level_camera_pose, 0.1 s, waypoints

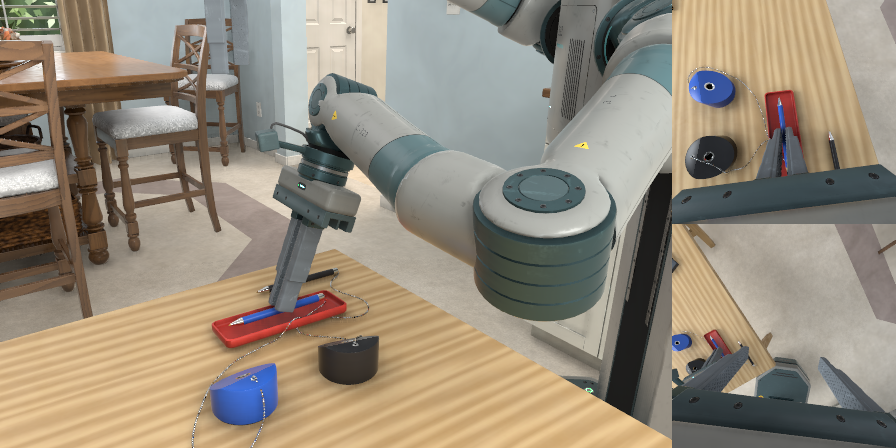R -167 82 947, 0 100 0, 8 0 100, 128. L -72 360 670, -31 93 -18, -53 -1 85, 8. Camera 394, 0 36 93, 100 1 0
R458521487500600500508500600128 L482590418469593482447499585008

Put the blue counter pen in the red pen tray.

L483592418468593481447499585000
